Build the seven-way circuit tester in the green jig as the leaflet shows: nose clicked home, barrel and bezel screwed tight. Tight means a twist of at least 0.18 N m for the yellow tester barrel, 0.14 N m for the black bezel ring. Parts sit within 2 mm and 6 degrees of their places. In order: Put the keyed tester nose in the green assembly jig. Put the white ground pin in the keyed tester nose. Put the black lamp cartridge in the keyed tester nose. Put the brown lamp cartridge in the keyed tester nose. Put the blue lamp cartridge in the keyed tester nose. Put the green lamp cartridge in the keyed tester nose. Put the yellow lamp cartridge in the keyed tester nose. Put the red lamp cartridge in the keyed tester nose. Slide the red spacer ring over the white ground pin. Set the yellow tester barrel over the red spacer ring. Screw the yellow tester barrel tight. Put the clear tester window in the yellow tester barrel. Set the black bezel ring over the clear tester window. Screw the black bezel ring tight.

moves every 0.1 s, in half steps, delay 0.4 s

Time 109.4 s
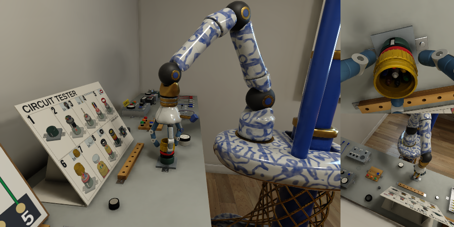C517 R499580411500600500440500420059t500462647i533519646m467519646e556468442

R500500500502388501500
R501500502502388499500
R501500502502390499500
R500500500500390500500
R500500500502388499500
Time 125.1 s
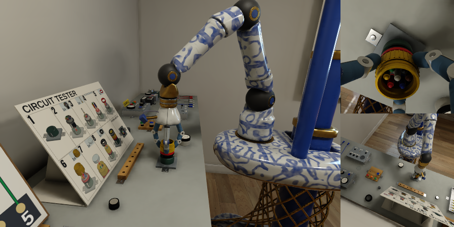C517 R498581411500600500517500599045t500469646i527513646m475519646e560468430

hold
hold
hold
R502500499500508500500
R502500499500516500500
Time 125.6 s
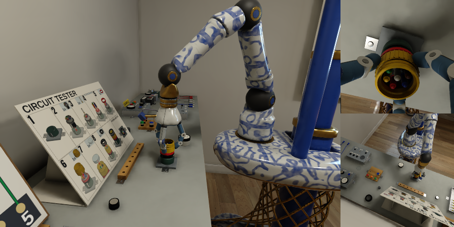C517 R498581411500600500531500595045t500469646i526514646m474518646e561468430

R502500499500512500500
R502500499500506500500
hold
Ri467491484m523476486
Rt500516494i476490489m520485490
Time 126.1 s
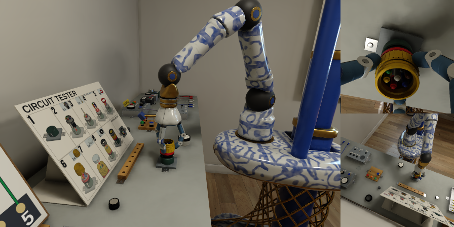C517 R498581411500600500537500593045t500469646i527513646m475519646e561468429

Rt500506499i491497498m507493498
Rt500499500i500500501m499500500
Rt500499500i500501500
Rt500499500i500501500m498500500
Rt500498499i501502499m498500500
Rt500495500i504504500m495501500
Rt500494500i505506499m494500500
Rt500496501i503506500
Ri501503500m497499500
R500496500
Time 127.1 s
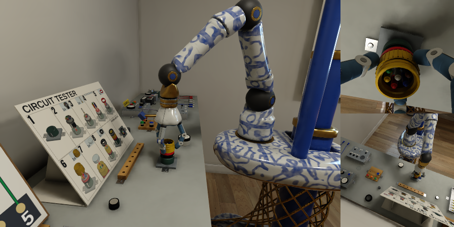C517 R499581411500600500539500592052t500466646i531514646m473521646e561468429

R500476500m499499500
R501456502
R499444511499496502500
R497444524498492509500t500503500i498499500m501499500
R496466556501482523500i496498500m503498500
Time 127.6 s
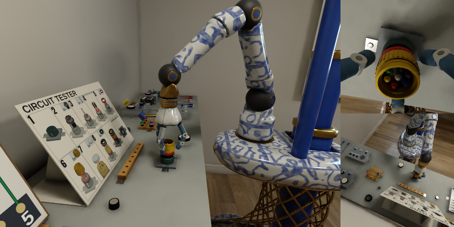C517 R499580411500600500539500592062t500461647i534519646m467520646e562467430

R493490588502472535500t500511498i486493497m513492497
R488502608504466543500t500502500i498499500m501499500
R486504615509464543500t500499500i502501501m498501501
R487502617513468536500
R485502617516472526500
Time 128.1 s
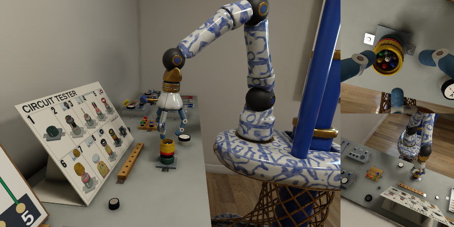C517 R497568423483599499525506597053t500465646i529517646m470517646e573461440

R483504618521478515500
R483504618523482506500
R483504618523484499500
R481504620522486498500
R481504618522488498500
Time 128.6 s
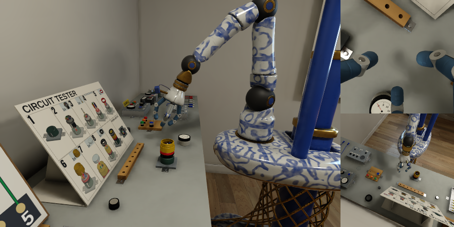C517 R492569455456590501496497600055t500465646i531518647m469518647e581459450

R482504616524486497500
R482504616524486497500
R482504616524486497500
R483506618521486494500
R482508616517484489500
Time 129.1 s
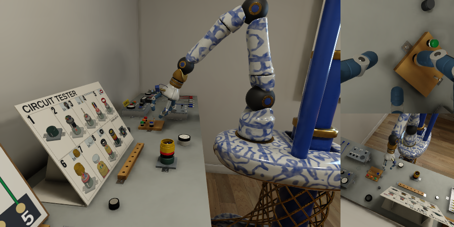C517 R487570488457589513481477596056t500465646i531518647m469518647e572461454

R480516616511480480500
R480524615502478470500
R479534613491476461500
R480544608482472455500
R482550593482474460500
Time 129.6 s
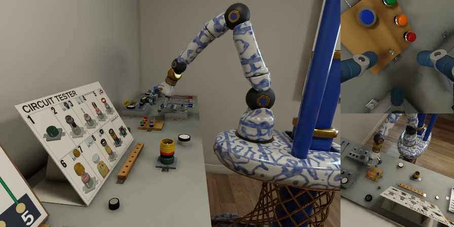C517 R483572517461590521466465587056t500464646i531518647m469518647e557468465

R486550573484480467500
R494546542490488482500
R496540516496496495500
R499522502
R498506501
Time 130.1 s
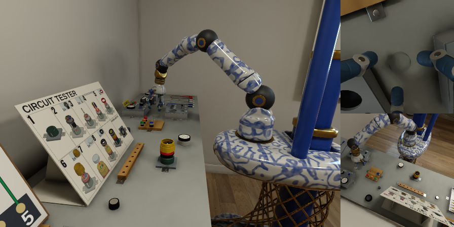C517 R479584545494600503438494578056t500464646i531518647m469518647e534496489

hold
hold
hold
hold
R499502498
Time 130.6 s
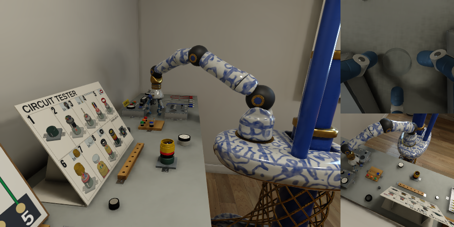C517 R479591549500600499435500576056t500464646i531518647m469518647e532502493

R501506498
R501510498
R501510498
R499510498
R500510500
R500510500
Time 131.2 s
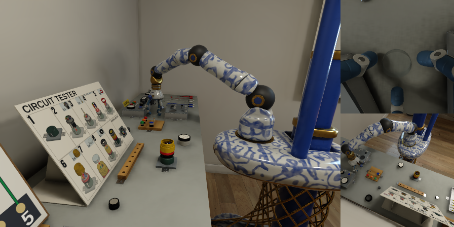C517 R479592548500600500435500576056t500464646i531518647m469518647e532502492

R500510500
R500510500
R500508500
R500500500
hold
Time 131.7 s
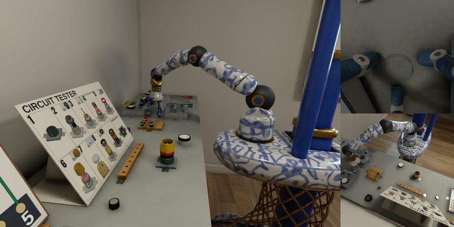C517 R479595548500600500435500576056t500464646i531518647m469518647e532503493

hold
hold
hold
hold
R502504499
R502506501t500502501i497499500m502499501
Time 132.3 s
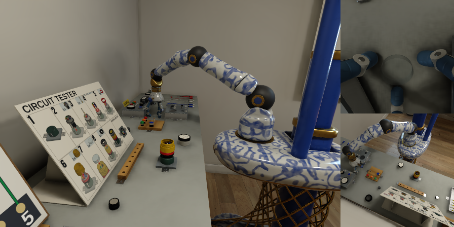C517 R479595548500600500435500576056t500464646i531518647m469518646e532503493

R502506501499500498500t500504501i495497500m504498501
Rt500505500m504498500
Rt500506500i495497500m504497500
R499508498t500506500i495497500m504496500
Rt500506500m504497500
Rt500506500i495497500m504497500
Rt500506500i495497500m505497500
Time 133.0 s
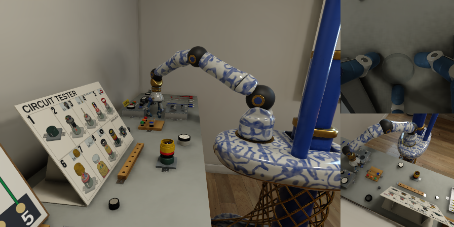C517 R479595549500600500435500576048t500469647i527516647m472517647e531503493

Rt500504500i495497500
Rt500504498i496498498m504498498
Rt500508496i491495495m509495496
Rt500512495i486492493m514492494
R500504500t500512495m514492494
R500486500
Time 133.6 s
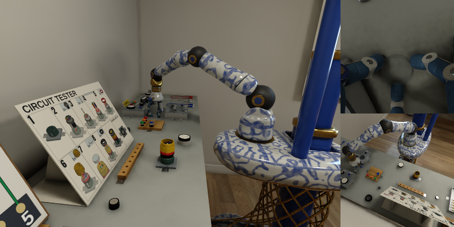C517 R479595548500600500435500576038t500473648i523513647m476514647e531504493

R499464498500498500500t500511496
R502434485500492500500
R505420467500484500500
R511428438500470500500
R514446412500458500500
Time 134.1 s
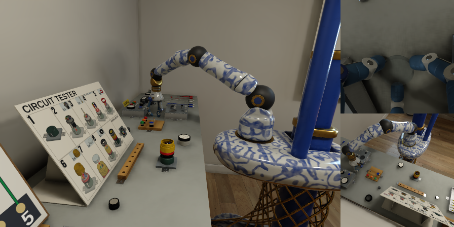C517 R479592548500600500434500576036t500475646i522513646m476514646e532502492

R515462395499456498500
R516472391499456498500
R515482389499460498500
R516490387498462499500
R517494389498464499500
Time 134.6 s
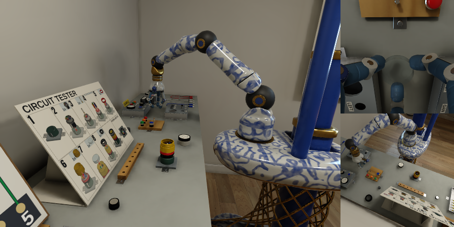C517 R482575529500600500415500553036t500475646i522513646m476514646e540484479

R517494389499464498500
R517492389499464498500
R514494387498466501500
R515494389498466501500
R517494389499464498500
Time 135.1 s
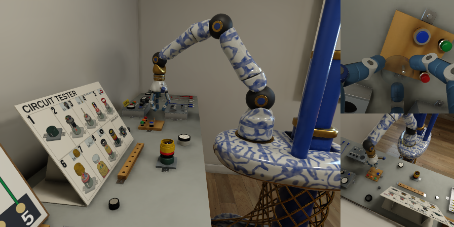C517 R486572499500600500402500519036t500475646i522513646m476514646e551471465

R517492389499464498500
R515492389498466499500
R515494389498466499500
R515494389500464500500
R517492389500464500500
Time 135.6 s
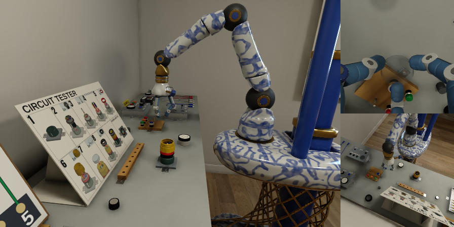C517 R491570468500600500401500485036t500475646i522513646m476514646e561465455

R518492390498466499500
R516496391498464499500
R514498392498460501500
R514500400500460500500
R514504414500466500500
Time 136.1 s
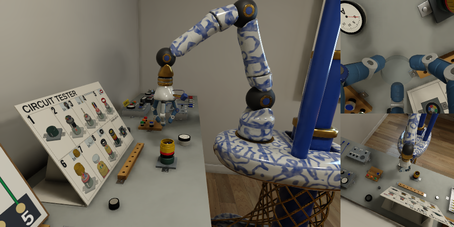C517 R496568437500600500412500453036t500475646i522513646m476514646e565463448

R508514443498478499500
R502520472498488499500
R502514491498494501500
R501506498
hold
